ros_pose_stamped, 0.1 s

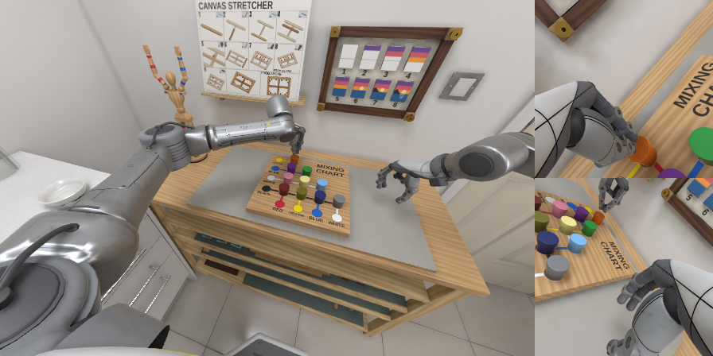R 631 -224 115, 2 1 -100, 82 57 3, 50, tips 13 18 134, 26 84 135, 7 84 135, -11 43 71. L 796 109 99, 2 -1 -100, -94 34 -2, 0, tips 17 -44 134, 26 -55 135, 7 -54 134, -11 -44 66. Base. Camera 136 24 531, 71 22 -67, 30 -95 0
right_pose: {position: {x: 0.6310, y: -0.2241, z: 0.1149}, orientation: {x: 0.462, y: 0.887, z: 0.011, w: 0.007}}
right_gripper: {position: 0.0502}
right_thumb: {thumb_x: 0.0132, thumb_y: 0.0176, thumb_z: 0.1339}
right_index: {index_x: 0.0256, index_y: 0.0841, index_z: 0.1353}
right_middle: {middle_x: 0.0067, middle_y: 0.0838, middle_z: 0.1354}
right_ring: {ring_x: -0.0106, ring_y: 0.0432, ring_z: 0.0714}
left_pose: {position: {x: 0.7957, y: 0.1087, z: 0.0989}, orientation: {x: -0.572, y: 0.820, z: -0.010, w: 0.007}}
left_gripper: {position: 0.0000}
left_thumb: {thumb_x: 0.0175, thumb_y: -0.0441, thumb_z: 0.1339}
left_index: {index_x: 0.0259, index_y: -0.0545, index_z: 0.1354}
left_middle: {middle_x: 0.0070, middle_y: -0.0539, middle_z: 0.1345}
left_ring: {ring_x: -0.0106, ring_y: -0.0444, ring_z: 0.0656}
base: {forward: 0.0000, left: 0.0000, turn_left: 0.000}

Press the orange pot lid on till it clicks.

right_gripper: {position: 0.0504}
right_thumb: {thumb_x: 0.0129, thumb_y: 0.0178, thumb_z: 0.1338}
right_index: {index_x: 0.0256, index_y: 0.0846, index_z: 0.1352}
right_ring: {ring_x: -0.0106, ring_y: 0.0440, ring_z: 0.0708}
left_pose: {position: {x: 0.7955, y: 0.1086, z: 0.0826}, orientation: {x: -0.572, y: 0.820, z: -0.009, w: 0.007}}
left_thumb: {thumb_x: 0.0174, thumb_y: -0.0478, thumb_z: 0.1332}
left_index: {index_x: 0.0245, index_y: -0.0524, index_z: 0.1347}
left_middle: {middle_x: 0.0069, middle_y: -0.0530, middle_z: 0.1339}
left_ring: {ring_x: -0.0106, ring_y: -0.0445, ring_z: 0.0656}
base: {forward: 0.0000, left: 0.0001, turn_left: 0.000}
